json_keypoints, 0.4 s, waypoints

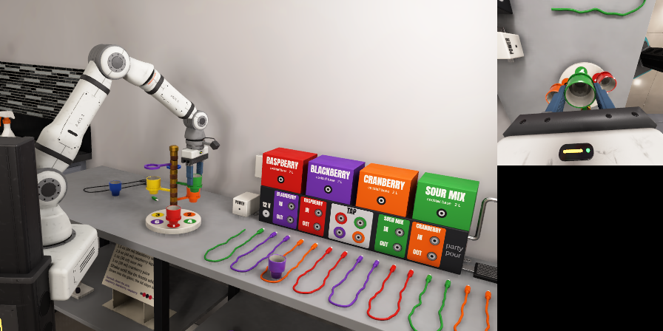R 411 -400 1050, 0 0 -100, -89 46 0, 52. Base. Camera -1110 -522 1518, 97 -5 -26, -4 -100 5
{"arm": {"points": [410.9, -399.9, 1169.6, 443.2, -416.4, 1049.7, 379.3, -383.2, 1049.5]}, "base": [0.0, 0.0, 0.000]}

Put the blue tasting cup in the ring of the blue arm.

{"arm": {"points": [411.0, -400.1, 1169.6, 450.3, -420.2, 1049.6, 372.3, -379.6, 1049.5]}}
